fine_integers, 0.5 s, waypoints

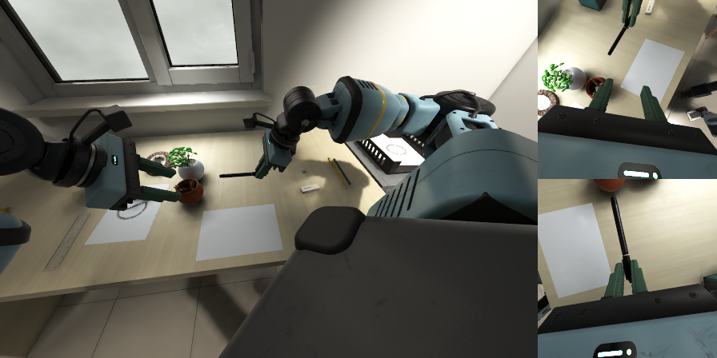R 467 -365 101, 42 18 -89, 67 -72 17, 13. L 522 -155 179, -7 -66 -75, -85 43 -30, 48. Camera 204 -66 433, 45 -59 -67, -79 -61 0
46689,-36544,10070,-28186,-11690,-7310,1304,52184,-15502,17881,12443,-23015,8134,4842

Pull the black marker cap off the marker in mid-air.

47431,-31488,11855,-26236,-15832,-8262,3,51307,-21674,15096,12881,-24393,7183,4842
